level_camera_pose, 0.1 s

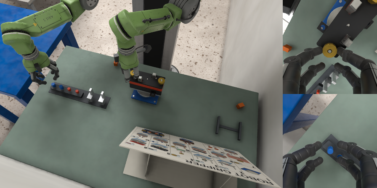R -415 724 485, 0 100 0, 88 0 47, 29, tips 19 -23 146, 18 22 146, -18 22 147, -18 -23 147. L -54 672 464, 0 100 1, 32 1 -95, 25, tips 18 20 147, 18 -21 147, -18 -17 147, -18 17 147. Base. Camera 1603, 0 88 48, 100 1 0
R396681371500600500588500547029t500500500i500500500m500500500r500500500 L487668366500600501532501405025t500500500i500500500m500500500r500500500 B500500500

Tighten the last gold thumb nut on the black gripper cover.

L487668366500600500532501405009t500489495i500518493m500516493r500484493
